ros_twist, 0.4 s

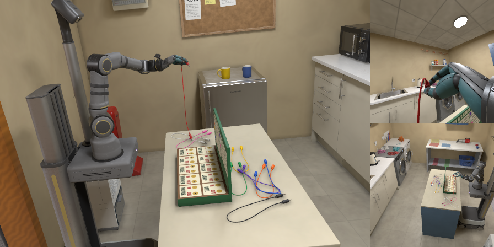R 466 259 452, 93 18 -33, 35 -73 58, 1, tips 13 30 104, 14 50 105, 6 38 53. Base. Camera 450 -1336 756, -1 93 -37, 100 -3 -9

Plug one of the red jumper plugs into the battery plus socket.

twist: {linear: {x: 0.005, y: -0.045, z: -0.221}, angular: {x: 0.55, y: 0.68, z: -0.36}}
gripper: {position: 0.000}
thumb: {thumb_x: 0.000, thumb_y: 0.007, thumb_z: -0.001}
index: {index_x: 0.001, index_y: -0.004, index_z: -0.002}
middle: {middle_x: 0.000, middle_y: 0.000, middle_z: 0.000}
cmd_vel: {linear: {x: 0.000, y: 0.000}, angular: {z: 0.000}}
